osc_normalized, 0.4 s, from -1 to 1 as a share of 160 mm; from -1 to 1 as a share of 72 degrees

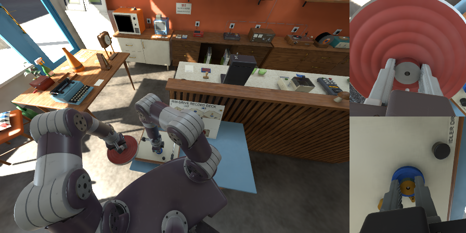R 327 -85 95, -1 -1 -100, -84 54 0, 22. L 419 125 192, 0 0 -100, 0 -100 0, 38. Base. Camera 7 -36 928, 51 -29 -81, -49 -87 0

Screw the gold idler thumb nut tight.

[0.000, 0.000, 0.000, 0.005, -0.002, 0.010, 0.29, 0.000, 0.000, 0.000, 0.000, 0.000, 0.000, 0.42, 0.000, 0.000, 0.000]
